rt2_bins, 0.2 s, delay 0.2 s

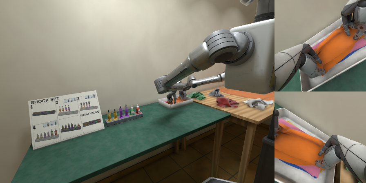R 705 -211 31, -16 9 -98, 99 1 -16, 8, tips 16 33 134, 17 68 136, 7 47 80, -11 43 71. L 661 -41 33, -22 -9 -97, -97 0 22, 10, tips 16 -33 135, 16 -71 137, 7 -47 80, -11 -43 71. Base. Camera -242 777 482, 88 -41 -25, -44 -90 -6

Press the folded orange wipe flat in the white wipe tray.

0 130 127 128 128 128 128 235 128 128 128 128 128 128 128 128 128 128 128 128 127 126 128 128 130 128 234 128 128 128 128 129 128 128 128 128 128 128 128 128 128 128
